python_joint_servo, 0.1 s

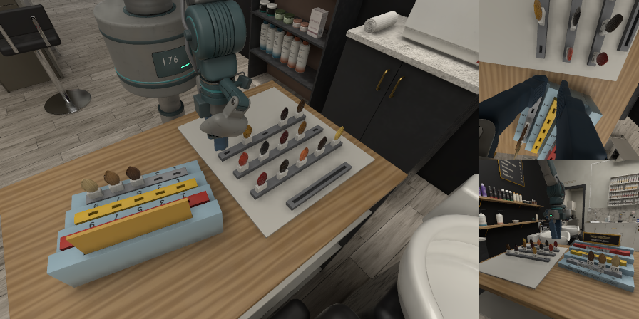R joints 10 48 94 -1 37 90, 611 -105 145, -1 -1 -100, 99 -16 0, 22. Torso joints 382. Base. Camera 954 -311 551, -52 40 -76, 59 80 2
arm.servo_j([0.175, 0.841, 1.649, -0.016, 0.653, 1.569])
arm.gripper.move(0.022)
torso.move(0.382)
base.move(0.000, 0.000, 0.000)

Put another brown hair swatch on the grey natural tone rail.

arm.servo_j([0.090, 0.871, 1.601, -0.001, 0.665, 1.616])
